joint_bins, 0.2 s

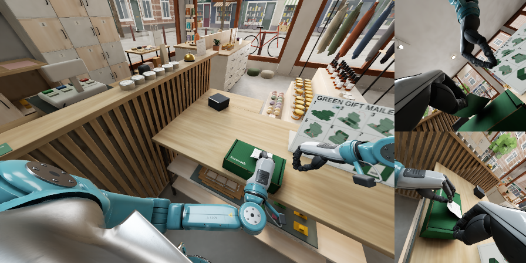R joints 101 39 -103 92 99 -43 -10, 546 -111 970, 0 1 -100, 51 86 0, 0, tips 14 42 124, 21 52 125, 4 50 125. L joints 25 1 -60 95 -77 -70 79, 528 -2 948, 86 13 -50, -49 -8 -87, 0, tips 15 -41 124, 21 -52 125, 5 -51 125. Torso joints 306. Base. Head 33 42. Camera 138 45 1368, 62 41 -67, 55 -84 0

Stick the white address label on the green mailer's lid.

118 102 136 101 136 124 111 0 128 128 128 128 128 128 128 128 128 125 129 126 124 123 127 134 0 128 128 128 128 128 128 128 128 128 128 128 128 128 128 128
